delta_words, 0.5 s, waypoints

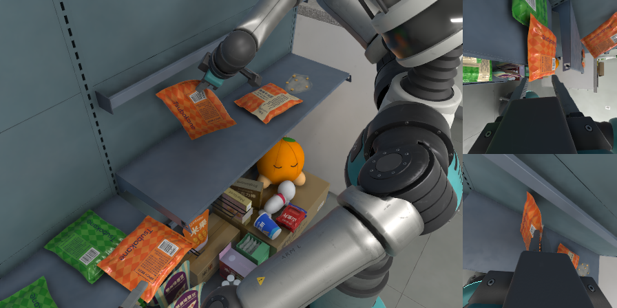R -72 514 813, -39 73 55, 37 -42 83, 2. L -185 750 368, 18 49 85, 26 -86 44, 50. Camera 799, 1 68 74, 100 -1 0

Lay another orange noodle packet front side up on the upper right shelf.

R right 72 down 17 away 85 tipaway 13 ccw 16 tipright 18 close 2 L right 0
